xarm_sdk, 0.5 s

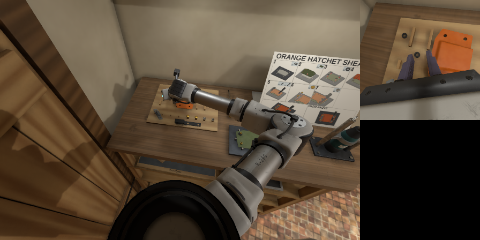R 843 -21 60, 66 9 -74, 15 -99 1, 29. Base. Camera 244 -6 636, 61 -5 -79, -9 -100 0
arm.set_servo_cartesian([843.2, -21.0, 60.3, 179.3, -42.0, 8.9])
arm.set_gripper_position(222)
base.move(0.0, 0.0, 0.0)

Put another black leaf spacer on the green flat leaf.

arm.set_servo_cartesian([855.5, -6.1, 52.1, 179.2, -42.2, 9.6])
base.move(-0.1, -0.1, 0.0)
